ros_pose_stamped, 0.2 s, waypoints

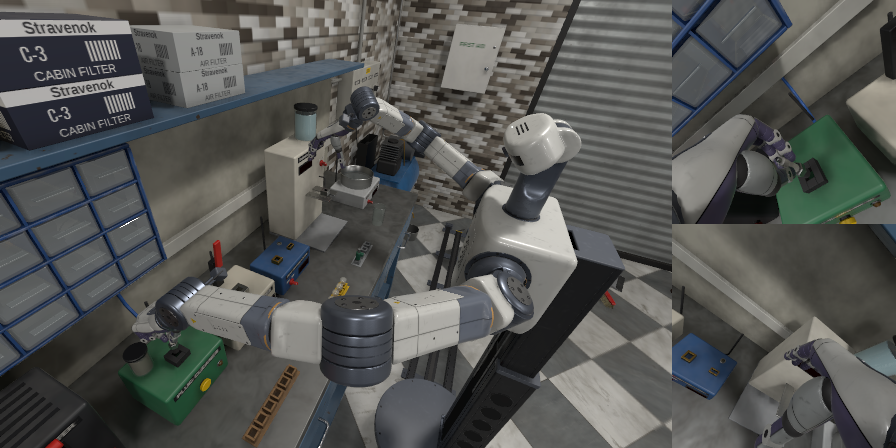R 611 -129 441, 0 0 -100, 100 0 0, 96, tips 15 -12 123, 21 106 124, 4 106 125, -13 107 122, -28 104 102. L 695 484 219, 5 0 -100, -100 0 -5, 2, tips 14 -40 124, 23 -58 125, 6 -55 125, -10 -43 56, -22 -42 51. Camera 218 728 848, 30 -76 -57, -91 -41 7
right_pose: {position: {x: 0.6111, y: -0.1292, z: 0.4406}, orientation: {x: -0.707, y: -0.707, z: 0.000, w: 0.000}}
right_gripper: {position: 0.0960}
right_thumb: {thumb_x: 0.0149, thumb_y: -0.0120, thumb_z: 0.1231}
right_index: {index_x: 0.0211, index_y: 0.1056, index_z: 0.1242}
right_middle: {middle_x: 0.0039, middle_y: 0.1063, middle_z: 0.1253}
right_ring: {ring_x: -0.0126, ring_y: 0.1067, ring_z: 0.1216}
right_little: {little_x: -0.0281, little_y: 0.1043, little_z: 0.1022}
left_pose: {position: {x: 0.6953, y: 0.4837, z: 0.2191}, orientation: {x: -0.706, y: 0.707, z: -0.015, w: 0.018}}
left_gripper: {position: 0.0018}
left_thumb: {thumb_x: 0.0142, thumb_y: -0.0395, thumb_z: 0.1243}
left_index: {index_x: 0.0235, index_y: -0.0577, index_z: 0.1255}
left_middle: {middle_x: 0.0057, middle_y: -0.0549, middle_z: 0.1253}
left_ring: {ring_x: -0.0099, ring_y: -0.0430, ring_z: 0.0558}
left_little: {little_x: -0.0220, little_y: -0.0422, little_z: 0.0508}

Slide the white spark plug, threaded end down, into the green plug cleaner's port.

right_pose: {position: {x: 0.6110, y: -0.1293, z: 0.4407}, orientation: {x: -0.707, y: -0.707, z: 0.000, w: 0.000}}
left_pose: {position: {x: 0.6943, y: 0.4847, z: 0.2131}, orientation: {x: -0.706, y: 0.707, z: -0.015, w: 0.018}}
left_gripper: {position: 0.0000}
left_thumb: {thumb_x: 0.0143, thumb_y: -0.0479, thumb_z: 0.1223}
left_index: {index_x: 0.0221, index_y: -0.0513, index_z: 0.1233}
left_middle: {middle_x: 0.0058, middle_y: -0.0525, middle_z: 0.1242}
left_ring: {ring_x: -0.0100, ring_y: -0.0433, ring_z: 0.0556}
left_little: {little_x: -0.0217, little_y: -0.0422, little_z: 0.0507}
